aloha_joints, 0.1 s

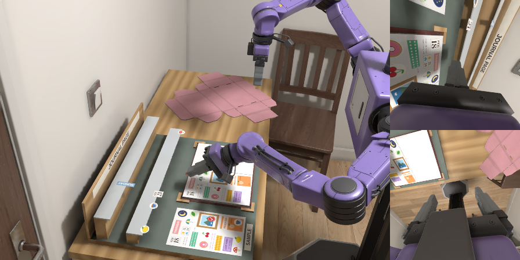R joints 143 24 58 95 106 101 -156, 458 -80 285, 0 0 -100, 0 -100 0, 94. L joints 75 61 91 112 9 63 146, 630 247 90, 83 0 -56, 56 0 83, 0. Torso joints 725. Base. Camera 455 1256 919, 14 -82 -55, -98 -18 2
[1.313, 1.072, 1.597, 1.956, 0.158, 1.104, 2.551, 0.00, 2.494, 0.419, 1.012, 1.666, 1.842, 1.754, -2.729, 1.00, 0.725, 0.000, 0.000, 0.000]

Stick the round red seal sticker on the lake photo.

[1.399, 1.033, 1.559, 2.077, 0.330, 1.372, 2.419, 0.00, 2.494, 0.419, 1.013, 1.666, 1.842, 1.754, -2.728, 1.00, 0.725, 0.000, 0.000, 0.000]
